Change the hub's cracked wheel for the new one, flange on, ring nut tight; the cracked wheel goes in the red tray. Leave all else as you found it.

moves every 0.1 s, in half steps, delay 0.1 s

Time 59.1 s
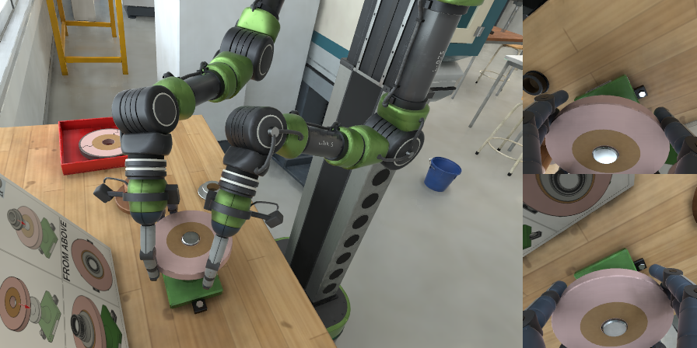C535 R467616355512599505496496600106t500438645i512554647m488569645e496557449 L493616354489599506484504401110t500564645i512442647m488431645e577578408

R507512502t500509501i500498500m500483503 L494510502t500486502i500509501m500518504
R507510502t500505501i500503500m500486503 L494508502m500517503
R509512501t500503501i500505500m500487503 L495508504t500491502i500502501m500515503
R509512501t500502501i500506500m500488503 L495510504t500495501i500497500m500513503
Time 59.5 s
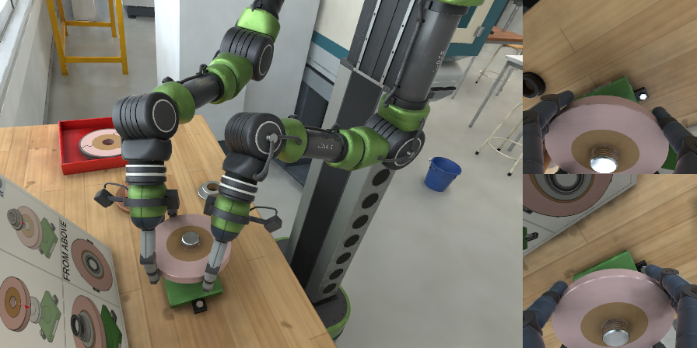C535 R467619355512599505495496600105t500438645i512552648m488569645e496557449 L493619354489599506484504401104t500561646i512449648m488431645e577578409

R509512501t500502500i500505499m500489502 L495510504t500497501i500495500m500511503
R509512501t500504501i500501500m500487503 L494510502t500498500i500495499
R506510500t500509501i500497500m500483503 L494510502t500497500i500497499
R508508499t500512502i500494500m500483503 Lt500493501i500501500m500515503
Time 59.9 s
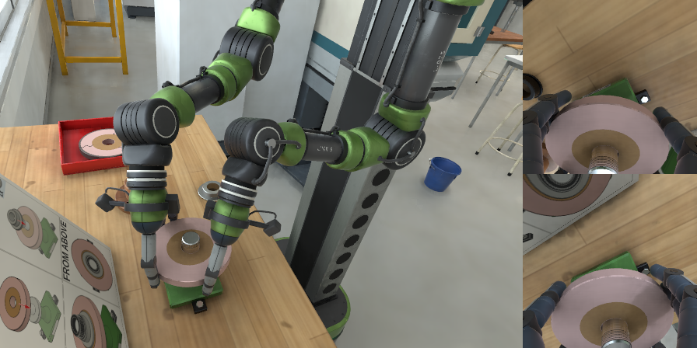C535 R467621355512599505495496600109t500437645i512556648m488569645e496557449 L493621354489599506484504401108t500563645i512445648m488431645e578578409

Rt500510502i500495500 L494502502t500491501i500503500
Rt500508501i500499500m500485503 Lt500493502m500514503
Rt500504501i500503500m500486503 Lt500495501i500501500m500512503
Rt500502501i500504500m500487503 Lt500497501i500498500m500511503
Rt500501501i500505500m500488503 Lt500498501i500496500m500510503
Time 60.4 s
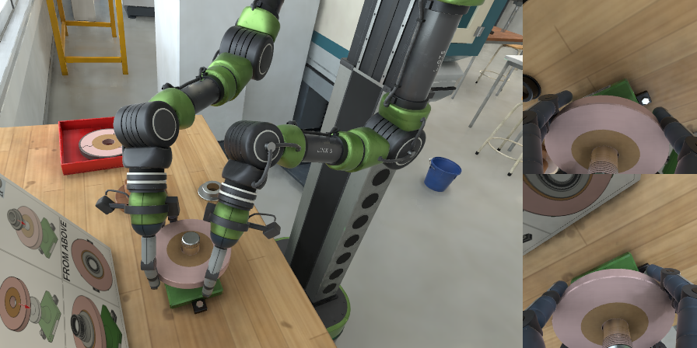C535 R467622355512599505495496600106t500439645i512553648m488570645e495557449 L493622354489599506484504401106t500562645i512447647m488431645e578577409

R507500502t500501500i500502499m500492502 Lt500499501i500497500m500507502
R503500501t500501500i500499500m500498501 L501496502t500499500i500501500m500502501
R497500503t500499500i500499500m500503500 L504498501t500501500i500501500m500498500
R491500503t500497500i500502501m500504500 L511498501t500503500i500499500m500496500
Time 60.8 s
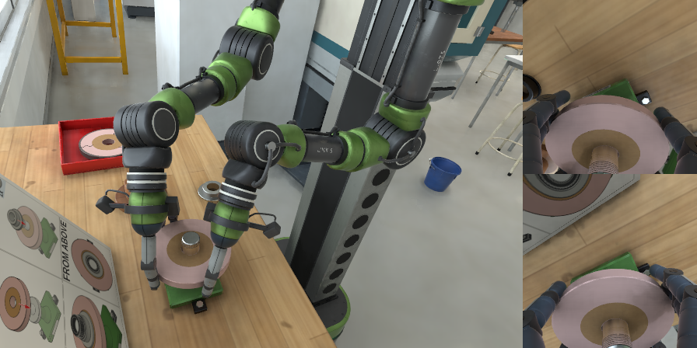C535 R467622355512599505495496600109t500437645i512556647m488570645e495557449 L493622354489599506484504401109t500564645i512444648m488430645e578577409

R484500503t500496500i500503500m500504500 L517498501t500504500i500497500m500496500
R480498504i500506500m500501500 L521498501i500496500m500498500
R482494504i500507499m500496501 L521494501i500492500m500503501
R489480504i500507499m500493501 L515480501i500492499m500506501
